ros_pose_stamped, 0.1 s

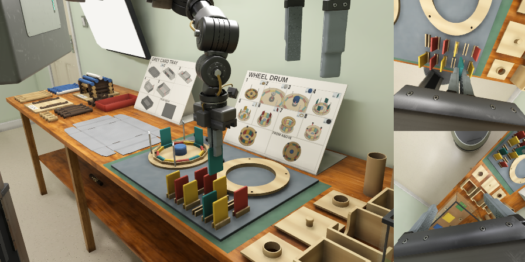R 546 -285 468, -1 0 -100, 0 100 0, 110. L 467 90 183, -1 0 -100, 54 -84 -1, 5. Base. Camera 357 -732 552, 7 93 -35, 99 -10 -6
right_pose: {position: {x: 0.5458, y: -0.2848, z: 0.4682}, orientation: {x: 0.000, y: -1.000, z: 0.000, w: 0.003}}
right_gripper: {position: 0.1100}
left_pose: {position: {x: 0.4674, y: 0.0896, z: 0.1831}, orientation: {x: -0.959, y: -0.282, z: 0.006, w: 0.002}}
left_gripper: {position: 0.0047}
base: {forward: 0.0000, left: 0.0000, turn_left: 0.000}

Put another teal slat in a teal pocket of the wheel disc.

right_pose: {position: {x: 0.5397, y: -0.2845, z: 0.4715}, orientation: {x: 0.000, y: -1.000, z: 0.000, w: 0.000}}
left_pose: {position: {x: 0.4630, y: 0.0897, z: 0.1859}, orientation: {x: -0.959, y: -0.282, z: 0.002, w: 0.000}}
left_gripper: {position: 0.0000}
base: {forward: -0.0005, left: 0.0000, turn_left: 0.000}
